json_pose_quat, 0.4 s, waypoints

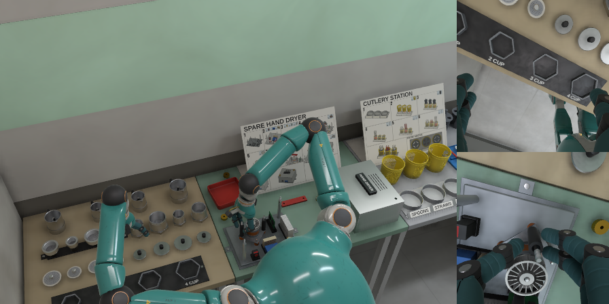R 366 -77 947, 8 5 -100, 99 -11 7, 19, tips 0 -19 146, 12 17 147, -12 18 147. L 484 328 1085, 0 0 -100, 0 -100 0, 126, tips 0 75 145, 12 -74 147, -12 -74 147. Base. Camera -430 704 2346, 55 -49 -68, -67 -74 -1
{"right": {"position": [0.366, -0.077, 0.947], "rotation": [0.006, 0.745, 0.666, 0.045], "gripper": 0.019, "thumb": [0.000, -0.019, 0.146], "index": [0.012, 0.017, 0.147], "middle": [-0.012, 0.018, 0.147]}, "left": {"position": [0.484, 0.328, 1.085], "rotation": [0.000, 1.000, 0.000, 0.000], "gripper": 0.126, "thumb": [0.000, 0.075, 0.145], "index": [0.012, -0.074, 0.147], "middle": [-0.012, -0.074, 0.147]}, "base": [0.000, 0.000, 0.000]}

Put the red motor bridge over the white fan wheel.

{"right": {"gripper": 0.044, "thumb": [0.000, -0.031, 0.146], "index": [0.012, 0.030, 0.147], "middle": [-0.012, 0.030, 0.147]}}
